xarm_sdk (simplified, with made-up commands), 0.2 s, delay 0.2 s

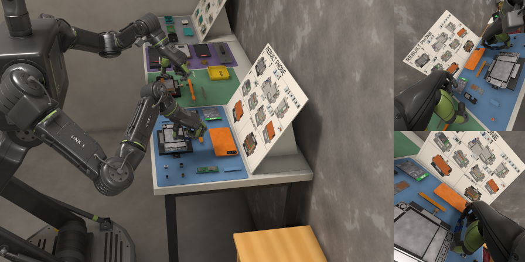R 491 -71 57, 1 0 -100, 100 2 1, 22, tips 17 21 106, 17 72 108, 6 44 65, -10 43 57, -22 41 52. L 468 172 153, 1 0 -100, -86 50 -1, 25, tips 16 -19 106, 16 -75 107, 6 -44 74, -10 -40 66, -22 -39 60. Base. Camera 372 -1207 868, 10 82 -56, 99 -13 -1
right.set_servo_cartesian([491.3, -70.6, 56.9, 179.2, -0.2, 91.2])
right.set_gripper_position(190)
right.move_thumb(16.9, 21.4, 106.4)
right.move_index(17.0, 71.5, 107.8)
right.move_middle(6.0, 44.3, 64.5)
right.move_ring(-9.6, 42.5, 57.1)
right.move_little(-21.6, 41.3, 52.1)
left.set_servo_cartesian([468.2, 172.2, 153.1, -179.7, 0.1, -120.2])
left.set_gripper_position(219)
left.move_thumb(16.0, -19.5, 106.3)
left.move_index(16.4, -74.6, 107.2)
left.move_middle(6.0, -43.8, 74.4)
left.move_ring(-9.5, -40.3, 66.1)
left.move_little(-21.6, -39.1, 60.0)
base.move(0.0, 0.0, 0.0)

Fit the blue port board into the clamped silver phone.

right.set_servo_cartesian([464.1, 15.5, 59.8, 179.3, -0.1, 90.8])
right.set_gripper_position(56)
right.move_thumb(16.0, 23.8, 105.8)
right.move_index(17.1, 67.4, 107.0)
right.move_middle(6.0, 44.5, 65.1)
right.move_ring(-9.7, 42.9, 56.9)
right.move_little(-21.3, 41.3, 52.1)
left.set_servo_cartesian([468.5, 172.8, 153.0, -179.6, 0.0, -120.2])
left.set_gripper_position(218)
left.move_thumb(16.0, -19.3, 106.3)
left.move_index(16.5, -74.7, 107.2)
left.move_middle(6.0, -43.8, 73.7)
left.move_ring(-9.5, -39.8, 65.4)
left.move_little(-21.4, -39.1, 60.0)
base.move(-0.3, 0.1, 0.0)
